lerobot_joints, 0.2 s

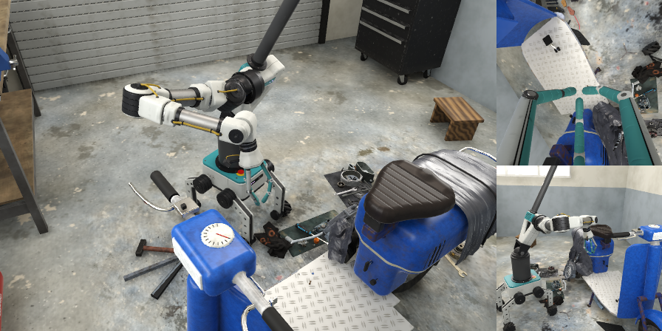R joints 71 112 -41 131 -86 68 99, 486 -408 699, 29 -5 -96, -29 95 -14, 14, tips 0 -13 199, 12 7 200, -11 7 200. Torso joints 44. Base. Camera 1129 -1244 1680, -50 61 -62, 77 64 0
{"j1.pos": 71.3, "j2.pos": 112.4, "j3.pos": -41.0, "j4.pos": 130.6, "j5.pos": -85.9, "j6.pos": 68.4, "j7.pos": 99.4, "grip.pos": 8, "thumb_x.pos": 0.0, "thumb_y.pos": -13.0, "thumb_z.pos": 199.4, "index_x.pos": 11.6, "index_y.pos": 6.6, "index_z.pos": 199.8, "middle_x.pos": -11.4, "middle_y.pos": 7.1, "middle_z.pos": 199.9, "t1.pos": 44.0, "forward.pos": 0.0, "left.pos": 0.0, "turn_left.pos": 0.0}

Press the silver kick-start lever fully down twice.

{"j1.pos": 67.8, "j2.pos": 108.1, "j3.pos": -45.3, "j4.pos": 135.2, "j5.pos": -94.4, "j6.pos": 62.8, "j7.pos": 107.4, "grip.pos": 8, "thumb_x.pos": 0.0, "thumb_y.pos": -12.5, "thumb_z.pos": 199.3, "index_x.pos": 11.7, "index_y.pos": 6.3, "index_z.pos": 199.8, "middle_x.pos": -11.0, "middle_y.pos": 6.7, "middle_z.pos": 199.9, "t1.pos": 43.9, "forward.pos": -0.1, "left.pos": 0.0, "turn_left.pos": 0.0}
